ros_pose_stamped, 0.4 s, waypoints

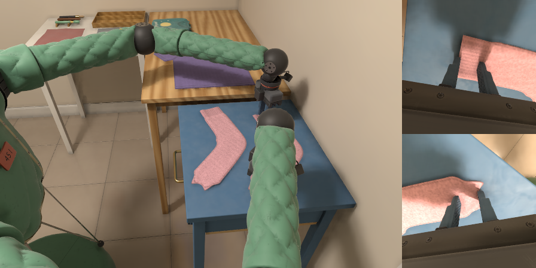R 753 -242 784, 0 1 -100, -87 -49 0, 32. L 934 38 784, 0 1 -100, -6 -100 -1, 32. Base. Camera 403 -650 1401, 29 70 -65, 93 -37 1
right_pose: {position: {x: 0.7528, y: -0.2420, z: 0.7841}, orientation: {x: -0.863, y: 0.505, z: 0.002, w: 0.002}}
right_gripper: {position: 0.0324}
left_pose: {position: {x: 0.9337, y: 0.0384, z: 0.7845}, orientation: {x: -1.000, y: 0.028, z: 0.001, w: 0.003}}
left_gripper: {position: 0.0316}
base: {forward: 0.0000, left: 0.0000, turn_left: 0.000}

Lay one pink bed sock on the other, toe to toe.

right_pose: {position: {x: 0.7538, y: -0.2414, z: 0.7814}, orientation: {x: -0.865, y: 0.501, z: 0.001, w: -0.001}}
right_gripper: {position: 0.0263}
left_pose: {position: {x: 0.9338, y: 0.0378, z: 0.7799}, orientation: {x: -1.000, y: 0.028, z: 0.002, w: -0.001}}
left_gripper: {position: 0.0256}
base: {forward: -0.0001, left: 0.0000, turn_left: 0.000}
